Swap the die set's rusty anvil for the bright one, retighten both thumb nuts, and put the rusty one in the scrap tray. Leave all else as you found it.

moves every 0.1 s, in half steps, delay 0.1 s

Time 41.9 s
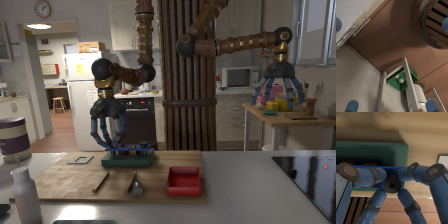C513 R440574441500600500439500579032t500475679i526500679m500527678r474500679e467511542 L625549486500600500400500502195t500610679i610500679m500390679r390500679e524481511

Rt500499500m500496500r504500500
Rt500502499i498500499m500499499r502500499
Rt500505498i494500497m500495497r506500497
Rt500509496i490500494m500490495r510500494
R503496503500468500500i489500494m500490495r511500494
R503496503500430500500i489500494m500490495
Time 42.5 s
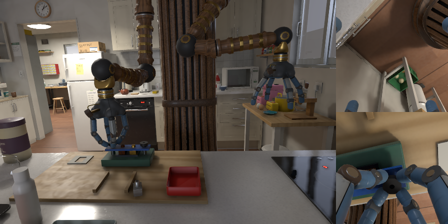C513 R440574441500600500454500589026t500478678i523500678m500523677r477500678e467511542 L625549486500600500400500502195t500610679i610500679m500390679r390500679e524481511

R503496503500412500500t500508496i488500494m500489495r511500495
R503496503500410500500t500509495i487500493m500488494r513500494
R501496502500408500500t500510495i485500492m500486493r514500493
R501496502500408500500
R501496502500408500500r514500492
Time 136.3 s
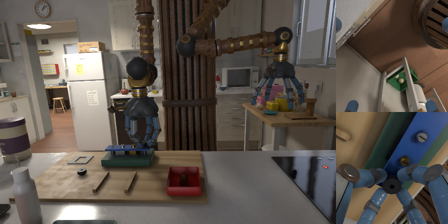C513 R472574439500600500531500595029t500476679i525500679m500524679r475500679e470511543 L625549486500600500400500502195t500610679i610500679m500390679r390500679e524481511

Rt500506497i490500495m500489494r510500495
R501498502500502500500i492500496r509500496
R501498502500532500500m501491496
R501498502500570500500t500505497i492500496m500490495r509501496
R501496502500590500500t500506497i490501495m500488494r510500495
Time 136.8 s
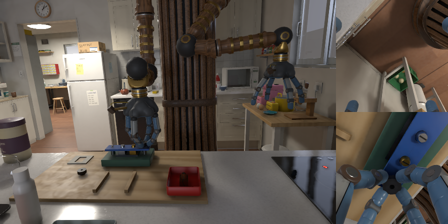C513 R472574439500600500539500592025t500478678i522499677m500523678r478500678e470511543 L625549486500600500400500502195t500610679i610500679m500390679r390500679e524481511

R501498502500594500500t500508496i488501494m499486493r512500494
R501498502500594500500t500509495i486501492m499484491r514499492
R501496502500594500500
R501496502500594500500
R501496502500594500500i486502493
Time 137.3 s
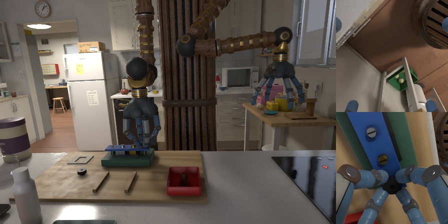C513 R472574439500600500596500528024t500478677i522499677m500522678r478500677e470511543 L625549486500600500400500502195t500610679i610500679m500390679r390500679e524481511

R501496502500594500500m498484492
R501496502500594500500
R501496502500594500500
R501496502500594500500
R500496500500594500500
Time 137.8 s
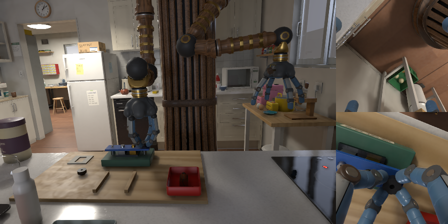C513 R472574439500600500582500442024t500478677i522499677m500522678r478499677e470511543 L625549486500600500400500502195t500610679i610500679m500390679r390500679e524481511

R500496500500594500500
R501496502500594500500
R500496503500594500500
R500496503500594500500
R501496502500594500500
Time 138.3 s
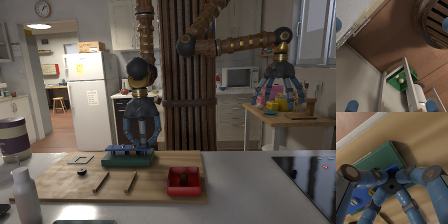C513 R472574439500600500506500400024t500478678i522499677m500522678r478499677e470511543 L625549486500600500400500502195t500610679i610500679m500390679r390500679e524481511

R501496502500594500500
R500496503500594500500
R500496503500594500500
R501498502500594500500
R501498502500594500500
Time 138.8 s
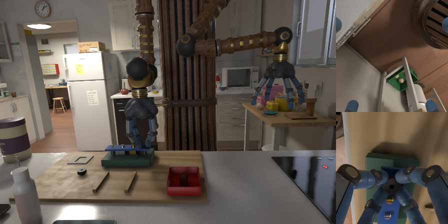C513 R472574439500600500425500434024t500478678i522499677m500522678r478499677e470511543 L625549486500600500400500502195t500610679i610500679m500390679r390500679e524481511

R501496502498594501500
R501496502498594501500
R501496502500594500500
R501496502500594500500
R501498502500594500500
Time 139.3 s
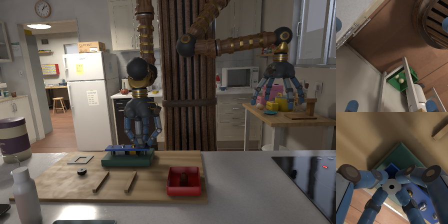C513 R472574439500600500402500518024t500478677i522500677m499522678r478499677e470511543 L625549486500600500400500502195t500610679i610500679m500390679r390500679e524481511

R501496502500594500500t500506497i491501496m500490495r509500496
R501496502498594501500t500501499i498500499m500497499r502500499
R501498502498588501500t500499500i501500500m500501500r499500500
R500498503500554500500t500498500i501500500m500501500r499500500
Rt500498500i502500500m500501500r498499500
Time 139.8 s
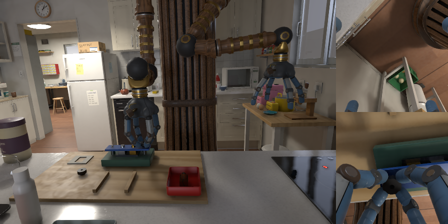C513 R472574439500600500451500587027t500477678i523499678m500523679r476500678e470511543 L625549486500600500400500502195t500610679i610500679m500390679r390500679e524481511

R501498502500502500500t500498500i502500500m499502500r498499500
Rt500498500i502500500
hold
R500498503500492500500t500499500i502500500m500503500r499500500
R500496503500460500500t500498501i502501501r498501501
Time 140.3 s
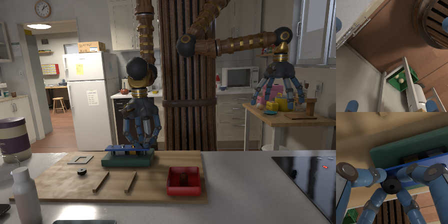C513 R472574439500600500458500591032t500474678i525499678m499525679r474499678e470511543 L625549486500600500400500502195t500610679i610500679m500390679r390500679e524481511

R501494502500424500500t500498501i503501501m501503500r498501501
R501494502499408498500t500498501r498501501
R501496502499406498500r498500500
R500498503500406500500i501500500
R500498503500406500500
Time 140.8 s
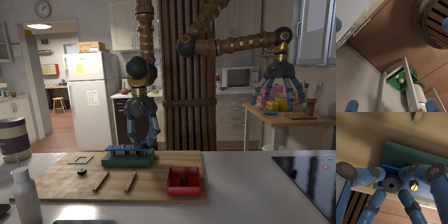C513 R472573439500600500411500546038t500471679i528500679m500529679r472500679e470511543 L625549486500600500400500502195t500610679i610500679m500390679r390500679e524481511

R501498502500406500500
R501500502500406500500
R501500502500406500500
R501498502500406500500
R501498502500406500500
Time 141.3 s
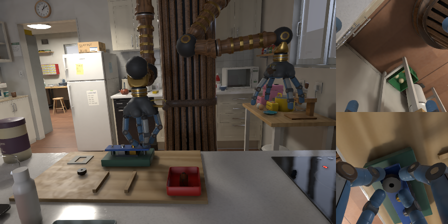C513 R472574439500600500409500459038t500471679i529500679m500529679r471500679e470511543 L625549486500600500400500502195t500610679i610500679m500390679r390500679e524481511

R501498502500408500500
R501498502500408500500
R500498503500406500500
R500498503500406500500
R501498502500406500500
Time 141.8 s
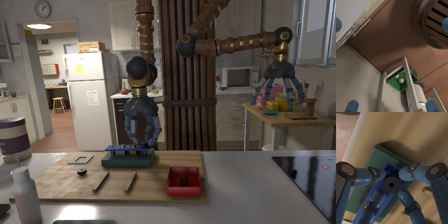C513 R472573439500600500476500403038t500471679i529500679m500529679r471500679e470511543 L625549486500600500400500502195t500610679i610500679m500390679r390500679e524481511

R501498502500406500500
R501500502500406500500
R503500503500406500500
R503498503500406500500
R501498502498406501500
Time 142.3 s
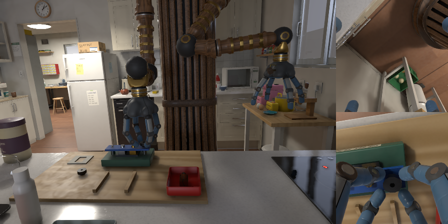C513 R472574439500600500561500421038t500471679i529500679m500529679r471500679e470511543 L625549486500600500400500502195t500610679i610500679m500390679r390500679e524481511

R501498502498406501500
R501498502500406500500
R501498502500408500500
R500498503500408500500
R500498503500406500500
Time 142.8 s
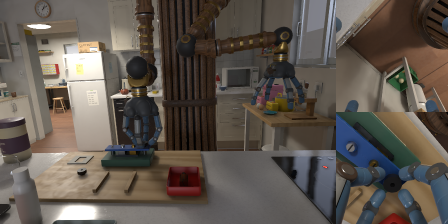C513 R472573439500600500600500499038t500471679i529500679m500529679r471500679e470511543 L625549486500600500400500502195t500610679i610500679m500390679r390500679e524481511

R501498502500406500500
R501498502500406500500
R503500503498406501500t500505500i496500500m500495500r505500500
R501504502498406501500
R501504502500418500500t500505500i496500500m500495500
